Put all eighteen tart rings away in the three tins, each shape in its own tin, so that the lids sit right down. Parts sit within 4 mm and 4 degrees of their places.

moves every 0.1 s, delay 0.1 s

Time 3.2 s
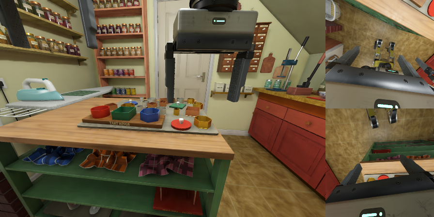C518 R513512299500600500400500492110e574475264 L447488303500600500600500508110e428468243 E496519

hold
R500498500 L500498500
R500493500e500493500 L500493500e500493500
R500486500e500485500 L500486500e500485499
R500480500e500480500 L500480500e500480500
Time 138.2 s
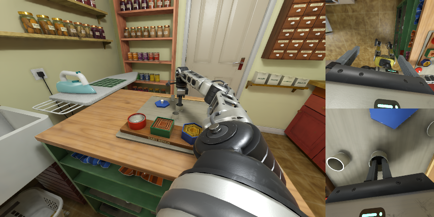C529 R521586411500600498510502599014e547539345 L404483230500600500550500587110e443463180 E441530

hold
R500501500
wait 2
R500478500
R498458498
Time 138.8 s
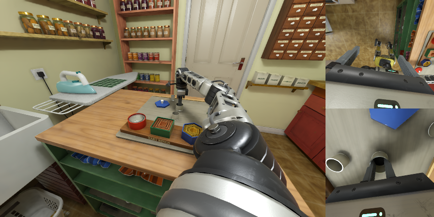C529 R521585411500600498510502599025e547539345 L404483230500600500550500587110e443463180 E441530

R485462488
R472479477
R464488469
R459489465
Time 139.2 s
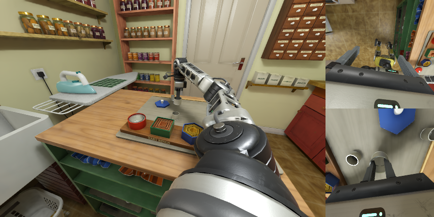C529 R513572404500600499510501599025e548537345 L404483230500600500550500587110e443463180 E441530

R456490464
R455491464e493502504
R456493464e487504505
R456493464e483506506
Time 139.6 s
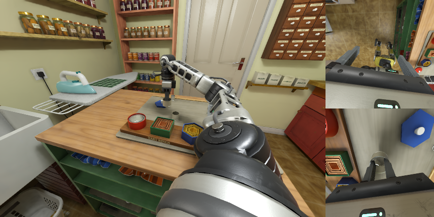C529 R497568391500600499510501599025e547537345 L404483230500600500550501587110e443463180 E441530

R455495464
R455496464
R456498464e474504506
R458499465e474500505
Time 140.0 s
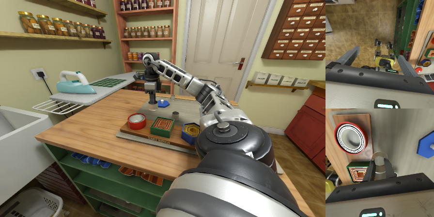C529 R478565375500600499510501599025e538540348 L404483230500600500550501587110e443463180 E441530

R463500470500500500500e475500504
R470502476e477501503
R483507487e491500501
R495512496e503497500
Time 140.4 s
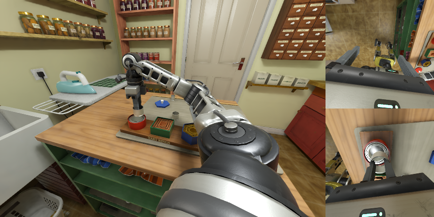C529 R462565361500600499510501599025e527540350 L404483230500600500550500587110e443463180 E441530

R501509500e504497500
R501503501e502499500
hold
hold
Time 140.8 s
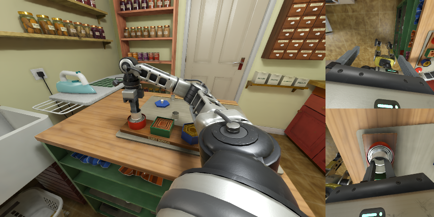C529 R461569360500600499510501599025e527539350 L404483230500600500550500587110e443463180 E441530

hold
R500504500
R500510500501500500500
R500521500
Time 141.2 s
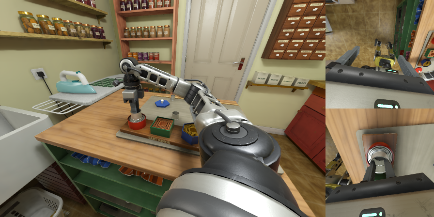C529 R461570360500600499510501599025e528539350 L404483230500600500550500587110e443463180 E441530

R499529500
R500524500
R500513500
R500505500
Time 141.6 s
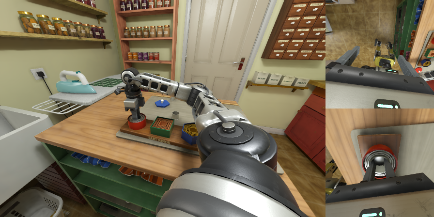C529 R461580360500600499510501599025e530542349 L404483230500600500550500587110e443463180 E441530

hold
hold
R500501500500500500490
hold
hold
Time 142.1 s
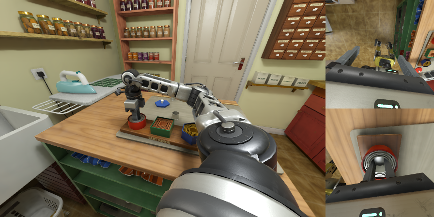C529 R461580360500600499510501599019e530542349 L404483230500600500550500587110e443463180 E441530

hold
R500496500
R500481500
R503467501
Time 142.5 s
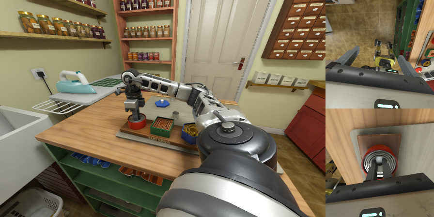C529 R461579360500600499510501599015e530542349 L404483230500600500550500587110e443463180 E441530

R519474508
R537489516500500500492
R548499520
R551502522499500500500
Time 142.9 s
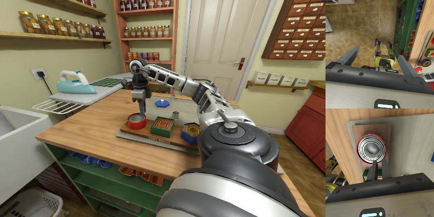C529 R472570365500600500510500599004e536539349 L404483230500600500550500587110e443463180 E441530

R551504522
R551506522
R552509522
R551511522
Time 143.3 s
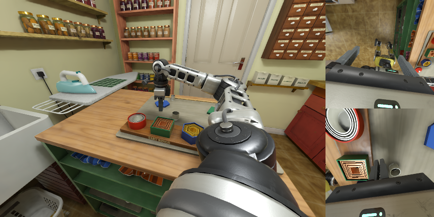C529 R494572375500600499510501599004e554533343 L404483230500600500550500587110e443463180 E441530

R546512520
R538512516
R522507509
hold
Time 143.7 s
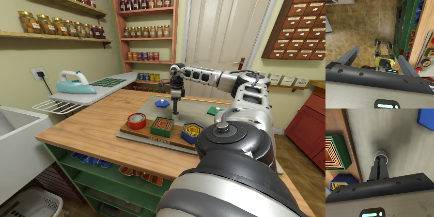C529 R512577383499600499510502599004e565527335 L404483230500600500550500587110e443463180 E441530

hold
hold
R502505501
R504511501
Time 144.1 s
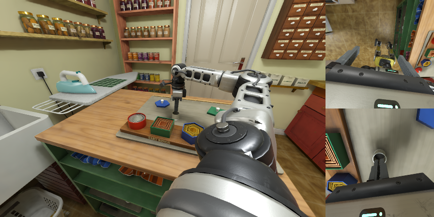C529 R513578384500600499510501599004e566527335 L404483230500600500550500587110e443463180 E441530

R503516501
R501518500
R500515500
R500516500499500499512
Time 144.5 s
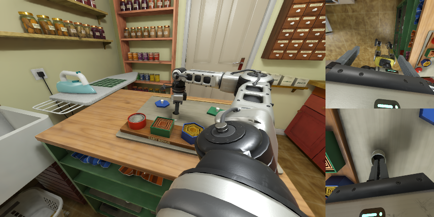C529 R514582384499600500510500599004e566526335 L404483230500600500550500587110e443463181 E441530

R499513501
hold
hold
hold
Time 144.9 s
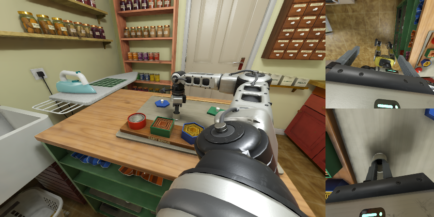C529 R513586384500600499510501599015e566527335 L404483230500600500550500587110e443463180 E441530

hold
hold
hold
R500477500
R498457499
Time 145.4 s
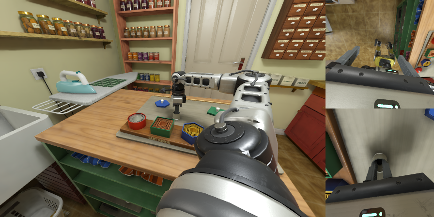C529 R513586384500600499510501599015e566526335 L404483230500600500550500587110e443463180 E441530

R489462495500501500500
R477480489500502500500
R464488485500504500500
R455487481499505500500
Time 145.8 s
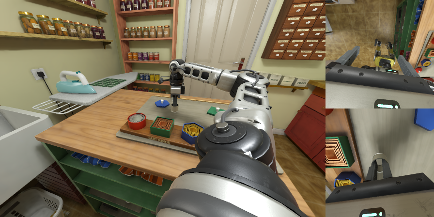C529 R507571381500600499513501599015e561529338 L404483230500600500550500587110e443463180 E441530

R452488480499504500500
R451490479500504500500
R451492479500505500500e462513517
R451494479500505500500e460509515
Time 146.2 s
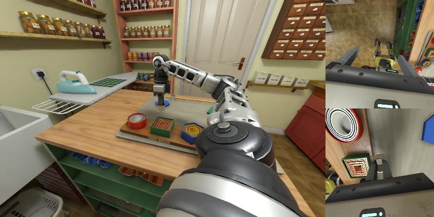C529 R489567373500600498518502598015e550534344 L404483230500600500550501587110e443463180 E441530

R451496479500505500500
R453498480500504500500
R463500484500503500500e468500506
R476502490500502500500e481494503
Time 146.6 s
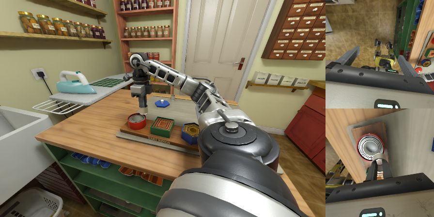C529 R466565362500600498526502597015e529538350 L404483230500600500550500587110e443463180 E441530

R488507496e494495501
R496512498e502498500
R500509500e506502499
R501503500500500501500e502500500
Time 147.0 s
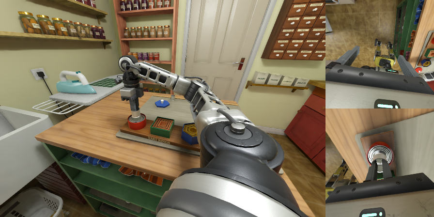C529 R461568360501600498527501596015e528537350 L404483230500600500550500587110e443463180 E441530

hold
hold
R500504500501500500500
R500511500502500499500
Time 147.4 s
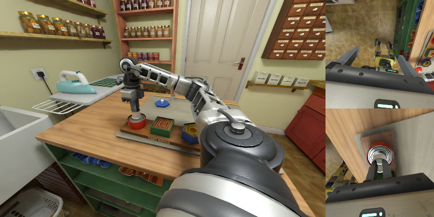C529 R461569360500600499527501596015e529537350 L404483230500600500550500587110e443463180 E441530

R500523500
R500530500
R500524501
R500513500
